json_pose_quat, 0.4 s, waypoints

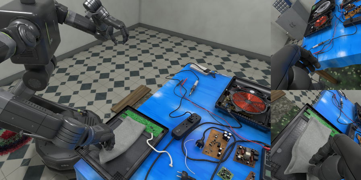R 339 -512 77, 1 0 -100, 71 70 1, 1, tips 15 36 125, 21 52 126, 4 52 126, -13 47 122, -28 49 109. L 435 -22 281, 16 -7 -99, -93 33 -17, 28, tips 15 -25 124, 21 -68 125, 4 -68 125, -12 -69 122, -28 -71 109. Camera 428 -914 667, 8 77 -63, 99 -10 0
{"right": {"position": [0.339, -0.512, 0.077], "rotation": [0.004, 0.385, 0.923, 0.003], "gripper": 0.001, "thumb": [0.015, 0.036, 0.125], "index": [0.021, 0.052, 0.126], "middle": [0.004, 0.052, 0.126], "ring": [-0.013, 0.047, 0.122], "little": [-0.028, 0.049, 0.109]}, "left": {"position": [0.435, -0.022, 0.281], "rotation": [0.046, -0.573, 0.815, -0.073], "gripper": 0.028, "thumb": [0.015, -0.025, 0.124], "index": [0.021, -0.068, 0.125], "middle": [0.004, -0.068, 0.125], "ring": [-0.012, -0.069, 0.122], "little": [-0.028, -0.071, 0.109]}}

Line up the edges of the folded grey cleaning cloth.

{"right": {"position": [0.333, -0.516, 0.123], "rotation": [-0.001, 0.385, 0.923, -0.002], "gripper": 0.000, "thumb": [0.017, 0.059, 0.117], "index": [0.020, 0.039, 0.121], "middle": [0.005, 0.046, 0.123]}, "left": {"middle": [0.004, -0.069, 0.125], "ring": [-0.012, -0.068, 0.122], "little": [-0.028, -0.070, 0.110]}}
